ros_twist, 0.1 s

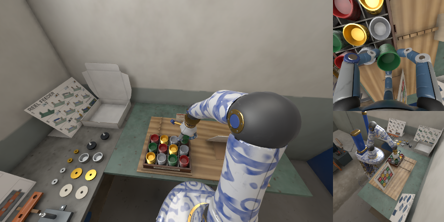R 457 79 956, 17 6 -98, 71 -70 7, 45, tips 0 -30 146, 26 15 146, -27 16 146. Base. Camera 23 158 1566, 73 6 -68, 8 -100 0

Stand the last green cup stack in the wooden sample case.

twist: {linear: {x: 0.000, y: -0.001, z: -0.040}, angular: {x: -0.10, y: 0.08, z: 0.00}}
gripper: {position: 0.030}
thumb: {thumb_x: 0.000, thumb_y: 0.000, thumb_z: 0.000}
index: {index_x: 0.000, index_y: 0.000, index_z: 0.000}
middle: {middle_x: 0.000, middle_y: 0.000, middle_z: 0.000}
cmd_vel: {linear: {x: 0.000, y: 0.000}, angular: {z: 0.00}}
